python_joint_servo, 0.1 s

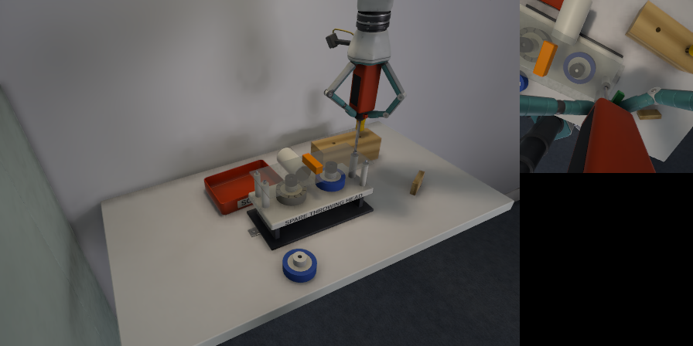R joints 26 116 -44 111 -73 68 -40, 308 -517 215, 0 -1 -100, -74 -68 1, 25, tips 0 -19 165, 16 11 166, -15 10 166. Torso joints 439. Base. Camera 260 207 586, 31 -75 -58, -94 -35 -4
arm.servo_j([0.448, 2.023, -0.763, 1.932, -1.281, 1.190, -0.699])
arm.gripper.move(0.025)
arm.move_thumb(0.000, -0.019, 0.165)
arm.move_index(0.016, 0.011, 0.166)
arm.move_middle(-0.015, 0.010, 0.166)
torso.move(0.439)
base.move(0.000, 0.000, 0.000)

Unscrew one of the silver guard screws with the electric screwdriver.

arm.servo_j([0.442, 2.011, -0.776, 1.927, -1.290, 1.179, -0.702])
arm.gripper.move(0.011)
arm.move_thumb(0.000, 0.004, 0.150)
arm.move_index(-0.011, -0.006, 0.146)
arm.move_middle(0.012, -0.007, 0.147)
